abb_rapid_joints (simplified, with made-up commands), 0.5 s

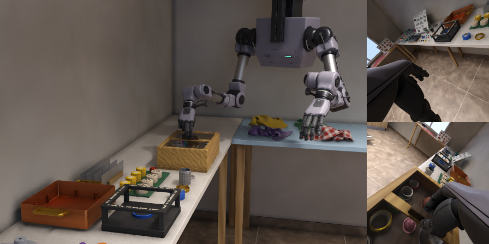R joints 12 1 98 18 -76 -26, 532 -221 125, 0 2 -100, 89 46 1, 10, tips 15 33 124, 21 58 126, 5 58 125, -12 43 56, -28 40 51. L joints 25 25 92 25 -80 1, 592 425 246, 0 0 -100, -100 0 0, 96, tips 15 12 123, 26 -105 124, 5 -106 125, -16 -106 122, -40 -102 103. Torso joints 612. Base. Camera 2155 1108 628, -75 -63 -20, -65 76 0
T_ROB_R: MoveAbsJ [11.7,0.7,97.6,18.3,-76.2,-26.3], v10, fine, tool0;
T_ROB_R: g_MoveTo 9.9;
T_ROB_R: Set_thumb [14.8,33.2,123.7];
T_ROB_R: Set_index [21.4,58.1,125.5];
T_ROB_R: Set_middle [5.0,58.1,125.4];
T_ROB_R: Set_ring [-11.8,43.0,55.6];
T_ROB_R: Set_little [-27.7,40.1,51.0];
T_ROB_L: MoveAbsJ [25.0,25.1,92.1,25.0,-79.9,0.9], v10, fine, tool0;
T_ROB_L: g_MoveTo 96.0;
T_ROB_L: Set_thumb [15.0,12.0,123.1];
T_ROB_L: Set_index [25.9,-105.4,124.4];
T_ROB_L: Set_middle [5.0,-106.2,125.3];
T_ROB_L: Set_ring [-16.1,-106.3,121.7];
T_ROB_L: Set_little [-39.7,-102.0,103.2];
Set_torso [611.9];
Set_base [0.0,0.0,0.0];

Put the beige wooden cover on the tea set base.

T_ROB_R: MoveAbsJ [11.8,0.7,97.6,18.2,-76.3,-26.3], v10, fine, tool0;
T_ROB_R: g_MoveTo 14.5;
T_ROB_R: Set_thumb [15.0,30.5,123.2];
T_ROB_R: Set_index [21.5,60.2,124.9];
T_ROB_R: Set_middle [5.0,60.6,125.9];
T_ROB_R: Set_ring [-11.6,42.6,56.0];
T_ROB_R: Set_little [-27.6,40.2,51.0];
Set_base [-0.1,0.0,0.0];
